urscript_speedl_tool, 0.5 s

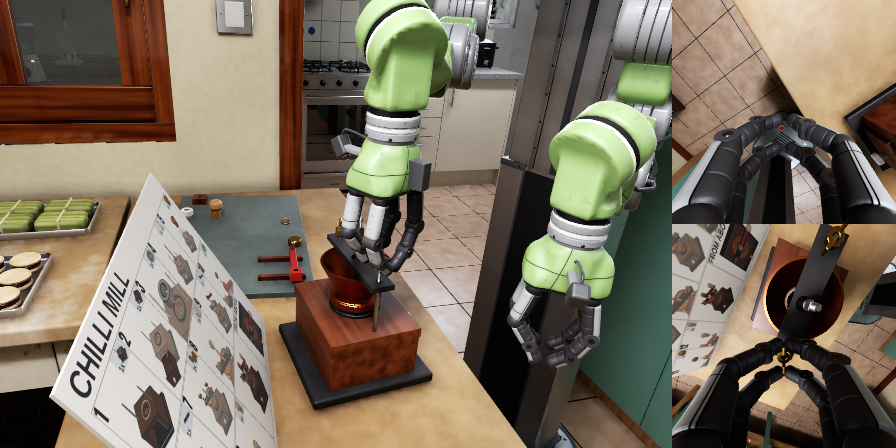R 68 283 527, 0 100 0, 72 0 69, 0, tips 18 -7 147, 18 8 147, -18 7 146, -18 -8 146. L 275 374 481, 0 100 0, -94 0 33, 4, tips 18 10 147, 18 -10 147, -18 -10 147, -18 10 147. Base. Camera 490, 2 42 91, 100 -5 0

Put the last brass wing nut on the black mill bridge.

speedl(in_tool([-0.001, 0.002, 0.022, 0.00, 0.00, 0.00]), a=5) # right
rq_move(255) # right
set_thumb([0.000, 0.000, 0.000]) # right
set_index([0.000, 0.000, 0.000]) # right
set_middle([0.000, 0.000, 0.000]) # right
set_ring([0.000, 0.000, 0.000]) # right
speedl(in_tool([0.000, 0.000, 0.000, 0.00, 0.00, 0.00]), a=5) # left
rq_move(248) # left
set_thumb([0.000, 0.000, 0.000]) # left
set_index([0.000, 0.000, 0.000]) # left
set_middle([0.000, 0.000, 0.000]) # left
set_ring([0.000, 0.000, 0.000]) # left
set_base([0.000, 0.000, 0.000])
